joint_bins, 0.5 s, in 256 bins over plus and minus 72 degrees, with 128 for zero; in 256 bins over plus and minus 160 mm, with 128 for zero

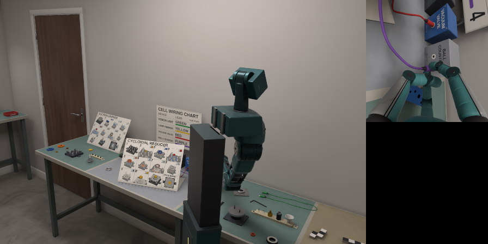R joints -81 32 70 37 -76 38, 108 639 934, 7 81 -58, 89 22 41, 16, tips 0 22 125, 12 7 155, -11 7 155. Torso joints 715. Base. Camera -499 -1085 1805, 24 93 -28, 97 -24 3

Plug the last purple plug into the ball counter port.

126 134 111 129 138 122 2 128 128 128 128 128 128 128 128 128 128 128 128 128
